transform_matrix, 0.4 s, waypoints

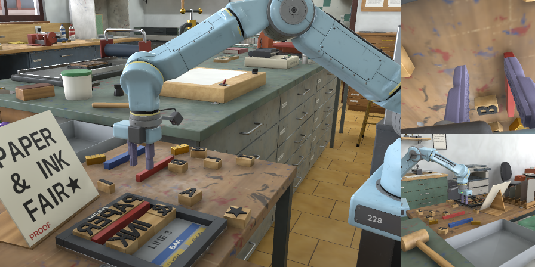R 497 -459 68, 0 1 -100, 17 -98 -1, 34. Base. Camera 1044 132 388, -74 -60 -30, -63 78 0
matrix: 0.985 0.173 0.001 0.497 0.173 -0.985 0.007 -0.459 0.002 -0.007 -1.000 0.068; gripper: 0.034
base: 0.000 0.000 0.000

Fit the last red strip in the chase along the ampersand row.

matrix: 0.983 0.183 -0.010 0.450 0.183 -0.983 0.003 -0.498 -0.009 -0.005 -1.000 0.065; gripper: 0.033
